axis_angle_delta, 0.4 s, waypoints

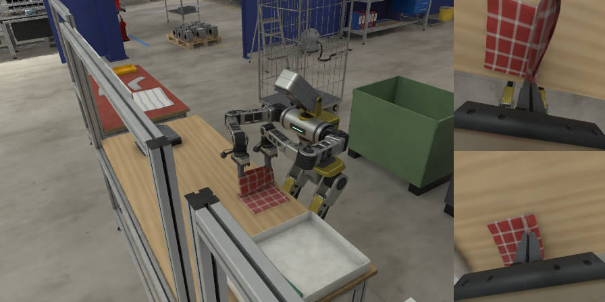R 475 -20 945, 0 0 -100, -10 -99 0, 3. L 317 1 945, 1 0 -100, -10 -99 0, 3. Base. Camera 1315 1222 1977, -45 -73 -51, -83 55 -6

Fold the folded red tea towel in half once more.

right position: -0.2 -1.3 0.6; rotation: -0.60 0.79 0.16 0.2; gripper: 0.3
left position: -0.1 -1.3 0.5; rotation: -0.95 -0.30 -0.02 0.2; gripper: 0.2
base: 0.0 0.0 0.0
